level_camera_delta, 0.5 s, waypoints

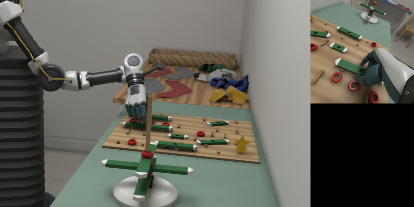R -2 478 1460, 33 94 -4, -15 1 -99, 19, tips 15 23 124, 16 71 125, 6 43 75, -10 40 66, -22 39 59. Base. Camera 513, 1 27 96, 100 -5 0

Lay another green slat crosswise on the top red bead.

R500500500500500500489t500507500i500490500m500500499r500500500l501500499 B500500500
